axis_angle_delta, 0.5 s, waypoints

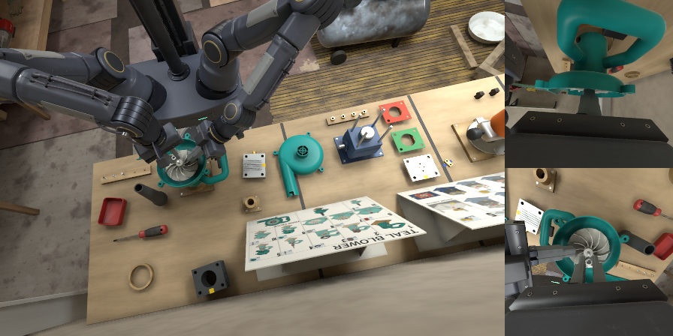R 371 -5 218, 1 -1 -100, 40 -92 1, 12. L 363 38 174, 14 -81 -57, 98 18 0, 0. Base. Camera 714 242 888, -36 -3 -93, 19 98 -10

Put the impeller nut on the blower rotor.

right position: 0.1 0.2 -0.6; rotation: 0.10 -0.16 0.98 0.8; gripper: 0.0
left position: 0.0 0.0 0.0
base: 0.0 0.0 0.0
